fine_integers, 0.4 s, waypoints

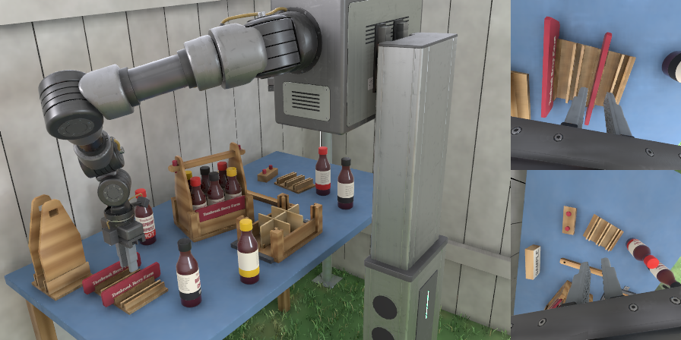R 501 -340 282, 0 0 -100, -84 -55 0, 18. L 408 429 87, 0 -1 -100, -100 1 0, 26. Base. Camera -541 1003 741, 62 -69 -37, -76 -65 -5
50127,-33993,28174,27619,-14928,-68,1770,40833,42861,8734,22077,-22290,48,2571,0,0,0

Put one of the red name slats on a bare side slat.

50093,-33985,28184,27617,-14929,-66,1769,40796,42780,3960,22148,-22320,-65,2571,2,2,-3
